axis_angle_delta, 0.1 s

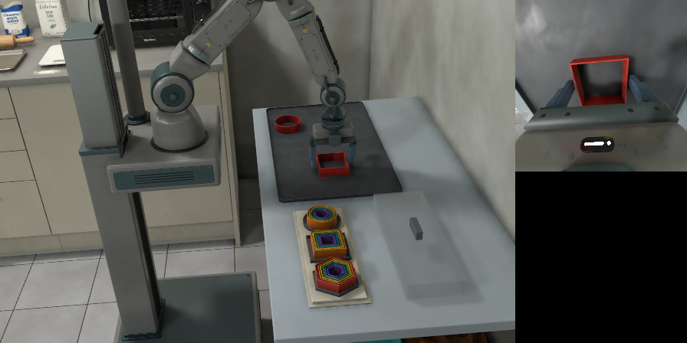R 496 -4 26, -1 0 -100, 100 0 -1, 100. Base. Camera 255 -1524 949, 1 85 -52, 100 -5 -6

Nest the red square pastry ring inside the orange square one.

position: 0.0 0.0 0.1; rotation: 0.27 -0.87 -0.42 0.1; gripper: 8.3
base: 0.0 0.0 0.0
